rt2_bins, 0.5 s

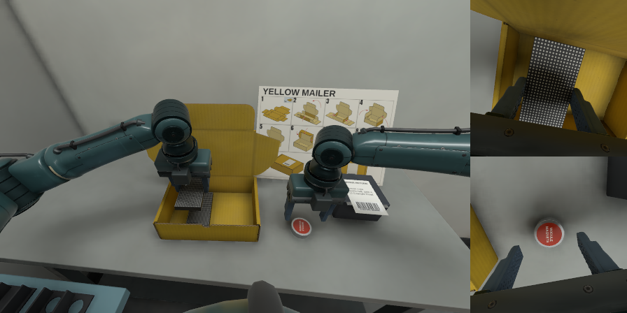R 413 -127 66, 0 1 -100, 10 -100 -1, 77. L 433 159 108, 17 2 -99, 10 -100 0, 61. Base. Head 7 39. Camera 114 10 478, 77 10 -63, 12 -99 0

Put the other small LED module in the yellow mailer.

0 128 128 128 128 128 128 77 129 123 114 127 128 130 126 128 128 128 128 128
